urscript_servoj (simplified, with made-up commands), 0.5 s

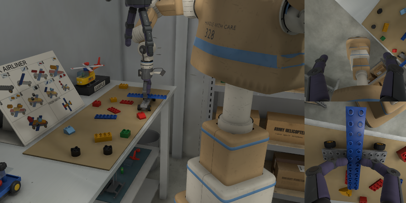R joints 81 87 -119 130 -59 -25 72, 167 -440 853, -1 -2 -100, 58 82 -2, 25, tips 0 -24 130, 0 18 130. L joints 143 -13 -133 71 -51 65 -92, 407 45 1196, 0 0 -100, 0 -100 0, 126, tips 0 75 146, 0 -74 147. Torso joints 567. Base. Camera 684 723 1326, -40 -84 -36, -91 42 0
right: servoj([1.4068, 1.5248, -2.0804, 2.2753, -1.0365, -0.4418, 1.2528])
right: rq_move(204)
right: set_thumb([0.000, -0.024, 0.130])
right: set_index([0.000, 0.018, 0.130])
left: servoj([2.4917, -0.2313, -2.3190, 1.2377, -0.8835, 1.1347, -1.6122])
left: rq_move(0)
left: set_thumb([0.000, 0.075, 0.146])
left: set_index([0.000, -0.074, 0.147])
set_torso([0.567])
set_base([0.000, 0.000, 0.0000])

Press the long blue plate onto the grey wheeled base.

right: servoj([1.3831, 1.5393, -2.0943, 2.2497, -0.9658, -0.4392, 1.1904])
right: rq_move(234)
right: set_thumb([0.000, -0.016, 0.126])
right: set_index([0.000, 0.009, 0.126])
set_base([0.000, 0.000, 0.0005])
